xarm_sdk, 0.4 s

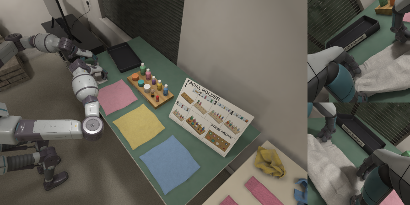R 740 13 28, 0 0 -100, 99 16 0, 57, tips 21 19 153, 30 96 155, 6 96 154. L 762 213 26, 0 0 -100, -98 18 1, 57, tips 21 -19 153, 30 -96 155, 6 -97 154. Base. Camera 469 -1043 1054, 36 48 -80, 79 -61 -1
right.set_servo_cartesian([739.8, 13.1, 28.3, 179.7, 0.2, 99.4])
right.set_gripper_position(404)
right.move_thumb(21.0, 19.2, 153.2)
right.move_index(30.1, 96.2, 154.5)
right.move_middle(5.9, 96.2, 154.2)
left.set_servo_cartesian([762.2, 213.0, 25.8, 179.7, 0.1, -100.5])
left.set_gripper_position(405)
left.move_thumb(21.2, -19.3, 153.4)
left.move_index(30.2, -96.3, 154.6)
left.move_middle(6.1, -96.5, 154.2)
base.move(0.0, 0.0, 0.0)

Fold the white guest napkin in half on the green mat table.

right.set_servo_cartesian([746.0, 12.9, 28.2, 179.7, 0.2, 99.4])
right.set_gripper_position(403)
right.move_thumb(21.5, 19.1, 153.3)
right.move_index(30.0, 96.2, 154.3)
right.move_middle(6.0, 96.2, 154.1)
left.set_servo_cartesian([769.6, 212.7, 25.8, 179.7, 0.2, -100.5])
left.move_thumb(21.1, -19.1, 153.4)
left.move_index(30.1, -96.6, 154.6)
left.move_middle(6.2, -96.6, 154.1)
base.move(0.1, -0.1, 0.0)
